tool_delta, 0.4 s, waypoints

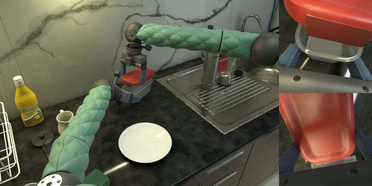R -45 560 899, -8 99 -11, 81 0 -59, 97. L -59 646 878, 47 62 63, 81 0 -59, 76. Camera 670, -1 58 81, 100 3 0

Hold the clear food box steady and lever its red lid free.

R500522498500502500490 L500500500500500500532
